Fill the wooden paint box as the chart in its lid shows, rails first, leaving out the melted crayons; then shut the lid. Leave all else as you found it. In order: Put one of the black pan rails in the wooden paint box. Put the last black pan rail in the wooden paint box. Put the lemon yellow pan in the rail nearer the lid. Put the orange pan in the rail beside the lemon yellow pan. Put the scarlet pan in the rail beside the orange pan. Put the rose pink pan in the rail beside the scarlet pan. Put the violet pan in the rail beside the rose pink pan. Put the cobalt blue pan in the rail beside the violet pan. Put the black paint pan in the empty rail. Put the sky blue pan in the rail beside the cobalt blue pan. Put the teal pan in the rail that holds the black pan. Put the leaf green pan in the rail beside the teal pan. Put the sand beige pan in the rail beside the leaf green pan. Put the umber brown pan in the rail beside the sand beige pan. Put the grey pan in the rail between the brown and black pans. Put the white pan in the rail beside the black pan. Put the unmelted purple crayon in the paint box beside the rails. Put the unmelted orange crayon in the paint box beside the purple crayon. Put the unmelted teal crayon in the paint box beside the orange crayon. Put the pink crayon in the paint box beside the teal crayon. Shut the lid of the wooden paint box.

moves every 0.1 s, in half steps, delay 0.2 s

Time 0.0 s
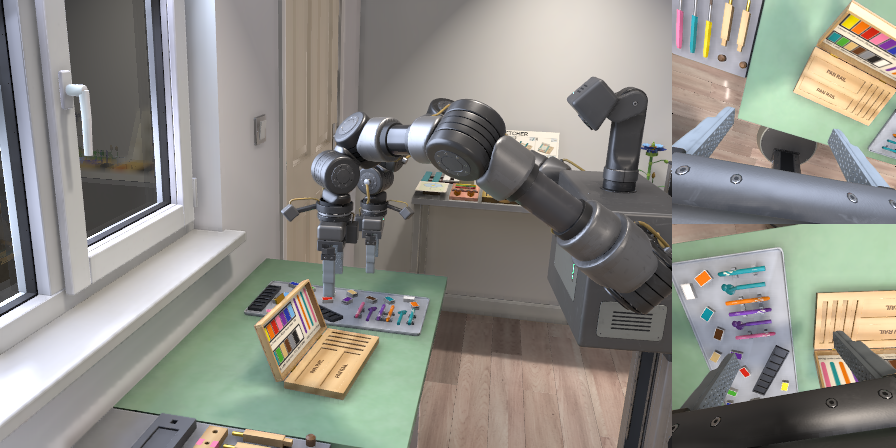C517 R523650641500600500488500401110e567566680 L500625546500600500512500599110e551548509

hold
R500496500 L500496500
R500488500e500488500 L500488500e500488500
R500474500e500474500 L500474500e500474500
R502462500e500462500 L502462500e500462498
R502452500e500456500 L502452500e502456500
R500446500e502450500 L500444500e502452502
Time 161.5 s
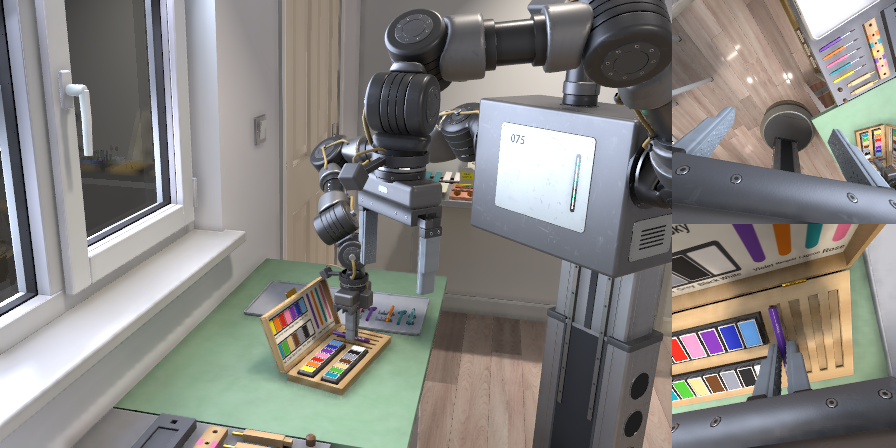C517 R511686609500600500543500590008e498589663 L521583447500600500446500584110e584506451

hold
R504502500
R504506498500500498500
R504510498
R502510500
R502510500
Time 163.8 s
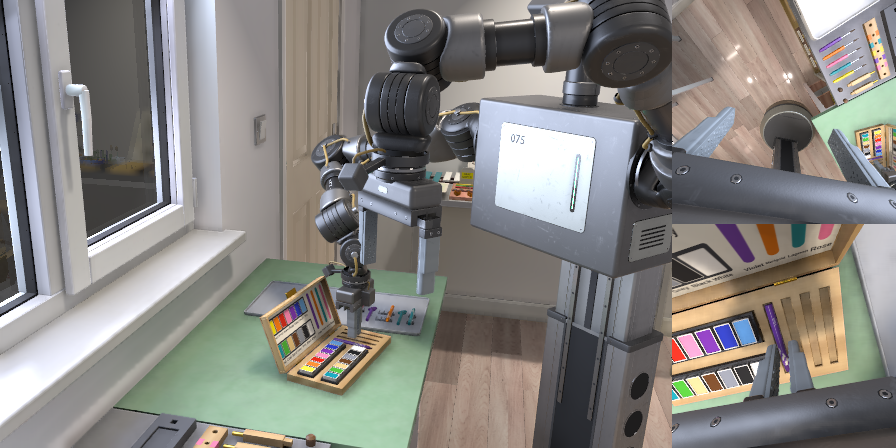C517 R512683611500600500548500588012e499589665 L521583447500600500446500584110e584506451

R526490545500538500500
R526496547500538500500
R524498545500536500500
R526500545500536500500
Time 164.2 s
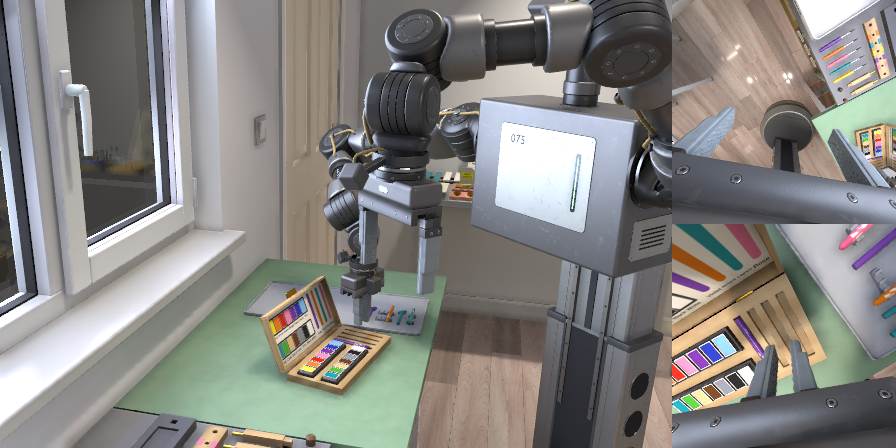C517 R517679620500600500568500573016e503583673 L521583447500600500446500584110e584506451

R526500545500538500500
R524500547500538500500
R524500547500538500500
R526500547500538500500
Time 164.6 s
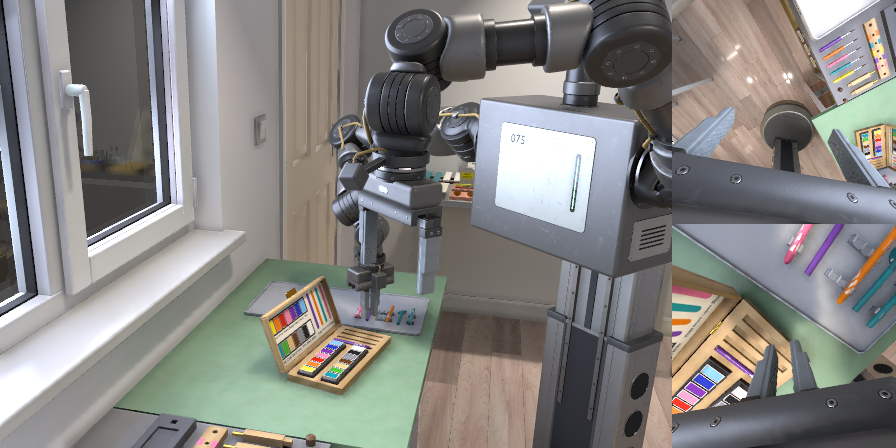C517 R522679629500600500585500553016e509578680 L521583447500600500446500584110e584506451

R526498545500538500500
R524498545500536500500
R524500545500536500500
R524500545500538500500
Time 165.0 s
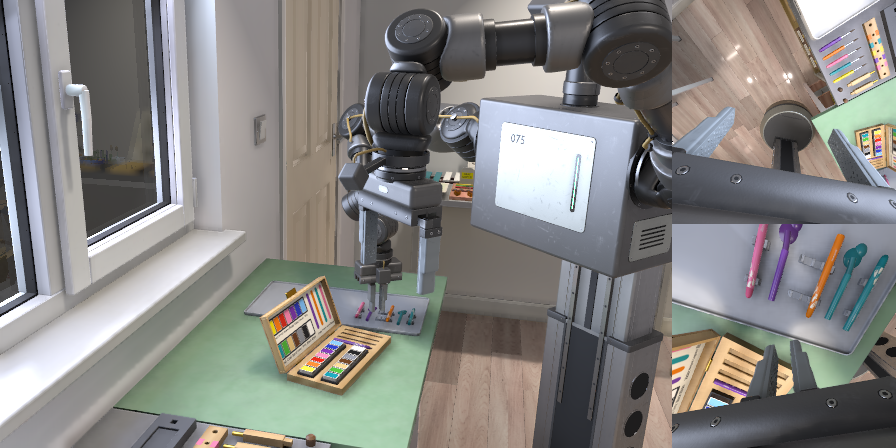C517 R527679638500600500596500528016e515571687 L521583447500600500446500584110e584506451

R526502545498538500500
R526504545498538500500
R524508543500536500500
R521514539500532500500
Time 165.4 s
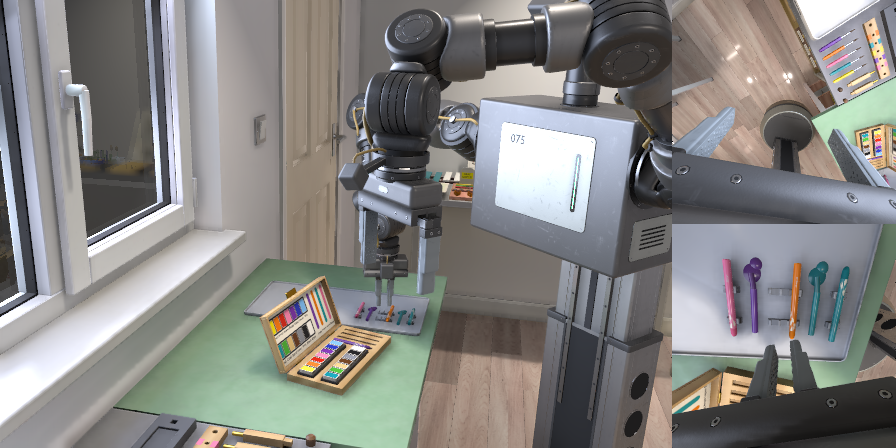C517 R532680648500600500600500502016e520564691 L521583447500600500446500584110e584506451

R517522533500526500500
R513526524500518500500
R506524512500510500500
R504516504
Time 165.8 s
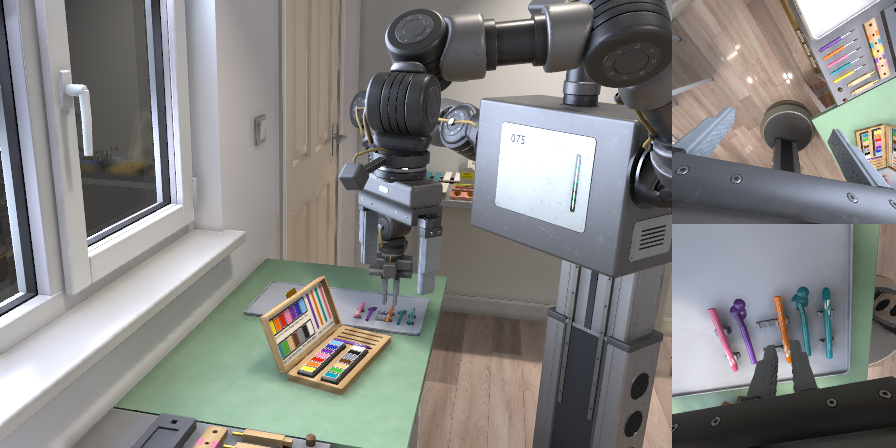C517 R536683655500600500598500481016e522561692 L521583447500600500446500584110e584506451

R502508502
hold
R500500498
hold
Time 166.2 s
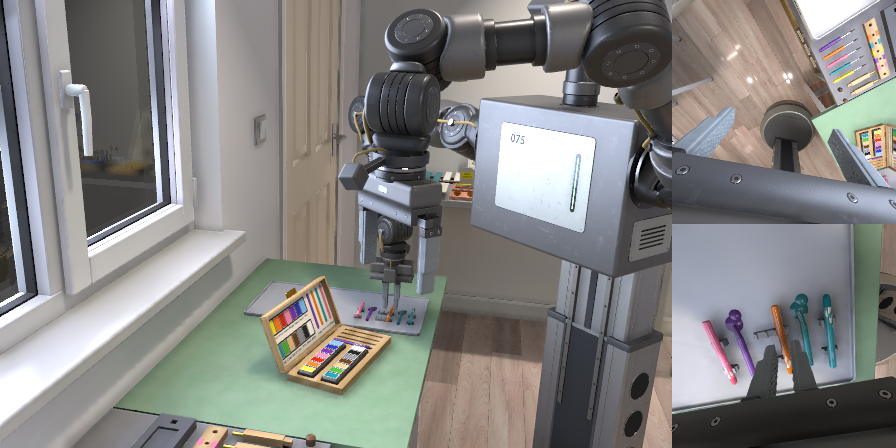C517 R537686656500600500598500478016e522563691 L521583447500600500446500584110e584506451

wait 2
R500512500
R500524498
R500526500
R498518500
